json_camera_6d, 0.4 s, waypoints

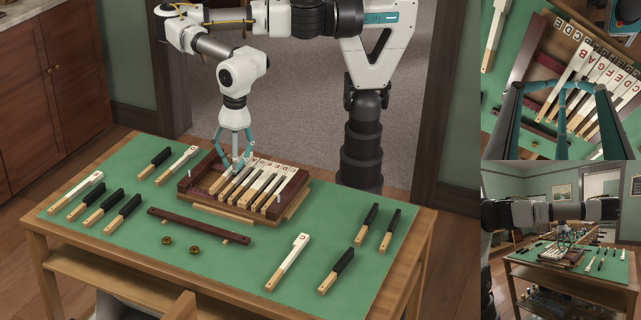R -19 25 1803, -3 82 57, 88 28 -37, 7, tips 0 -13 199, 5 7 197, -5 7 197. Base. Camera 1072, -3 -84 -54
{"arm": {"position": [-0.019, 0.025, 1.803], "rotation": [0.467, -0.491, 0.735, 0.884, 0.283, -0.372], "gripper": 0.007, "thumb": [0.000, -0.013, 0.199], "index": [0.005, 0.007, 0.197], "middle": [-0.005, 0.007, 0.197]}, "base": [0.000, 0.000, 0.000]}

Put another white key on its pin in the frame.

{"arm": {"position": [-0.019, 0.035, 1.810], "rotation": [0.467, -0.491, 0.736, 0.884, 0.283, -0.372], "gripper": 0.000, "thumb": [0.000, 0.003, 0.194], "index": [-0.007, -0.003, 0.191], "middle": [0.007, -0.004, 0.191]}, "base": [0.000, 0.000, 0.000]}
